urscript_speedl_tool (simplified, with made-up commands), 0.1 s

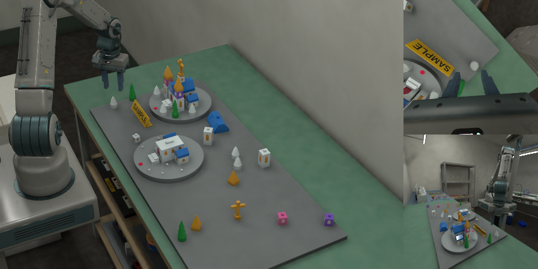R -302 1124 1742, 0 100 -1, -96 0 28, 42. Base. Camera 2052, 0 61 79, 100 0 0

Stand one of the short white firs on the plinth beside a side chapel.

speedl(in_tool([-0.008, 0.010, 0.074, -0.01, -0.01, 0.09]), a=5)
rq_move(157)
set_base([0.000, 0.000, 0.00])
